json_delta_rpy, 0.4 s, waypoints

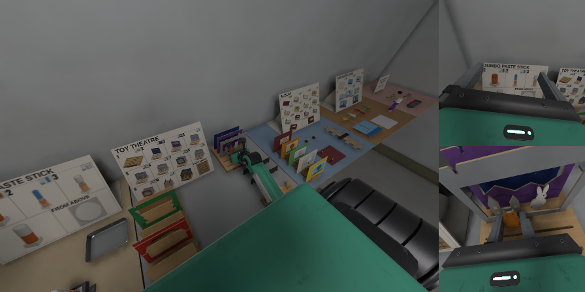R 599 -402 58, 83 0 -56, -1 -100 -1, 31. L 467 517 482, 95 -11 -29, -13 -99 -5, 110. Base. Head -30 46. Camera 123 -40 729, 60 -35 -72, -50 -86 0

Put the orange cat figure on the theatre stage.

{"right": {"position": {"x": 0.7, "y": 0.5, "z": -9.1}, "rotation": {"roll": 0.0, "pitch": 0.1, "yaw": 0.0}, "grip": 0.24}, "left": {"position": {"x": 0.1, "y": -0.1, "z": -0.1}, "rotation": {"roll": 0.0, "pitch": -0.1, "yaw": 0.0}}, "base": {"forward": -0.1, "left": 0.0, "turn_left": 0.0}}
